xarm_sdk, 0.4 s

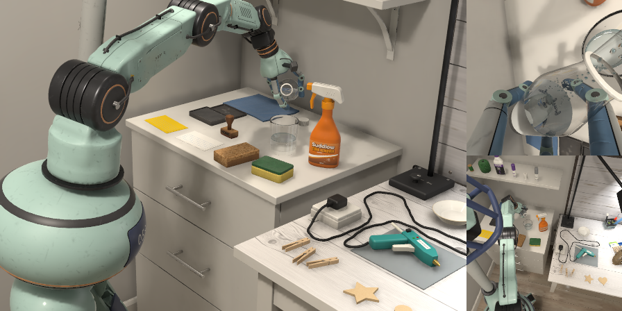R 379 684 121, 43 16 -89, -88 -13 -45, 66, tips 0 -29 152, 35 22 150, -43 33 150. Camera 348 -1417 870, -6 91 -41, 100 7 2
arm.set_servo_cartesian([379.5, 684.1, 121.1, -153.0, 4.7, -79.5])
arm.set_gripper_position(397)
arm.move_thumb(0.0, -28.7, 151.8)
arm.move_index(34.6, 21.9, 149.6)
arm.move_middle(-43.0, 32.5, 149.9)

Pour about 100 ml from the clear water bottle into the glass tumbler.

arm.set_servo_cartesian([379.7, 684.3, 121.6, -152.9, 4.9, -79.5])
arm.set_gripper_position(307)
arm.move_thumb(0.0, -5.2, 143.6)
arm.move_index(29.3, 12.0, 149.4)
arm.move_middle(-38.6, 19.5, 150.0)
